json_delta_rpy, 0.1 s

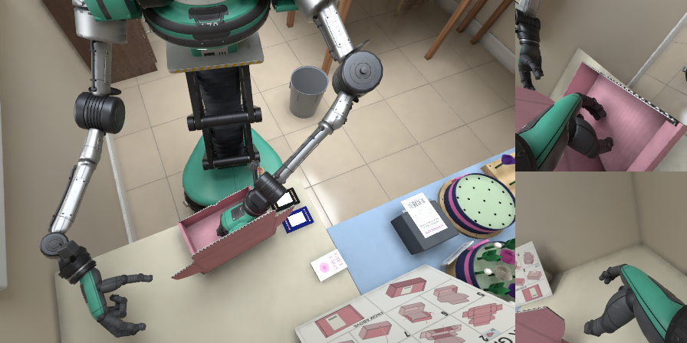R 664 -240 902, 15 83 -53, 98 -18 0, 83, tips 15 -2 124, 23 96 126, 7 96 125, -10 40 66, -22 39 59. L 506 -7 782, 23 7 -97, -9 100 5, 41, tips 15 -19 124, 24 -74 126, 6 -75 125, -10 -40 66, -22 -39 59. Base. Camera 715 7 1605, -43 8 -90, 17 99 1

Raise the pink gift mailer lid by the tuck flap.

{"right": {"position": {"x": 4.8, "y": 7.6, "z": 0.4}, "rotation": {"roll": 0.1, "pitch": 0.0, "yaw": 1.0}}, "left": {"grip": 0.48, "index": {"index_x": 0.1, "index_y": -1.0, "index_z": 0.5}}}
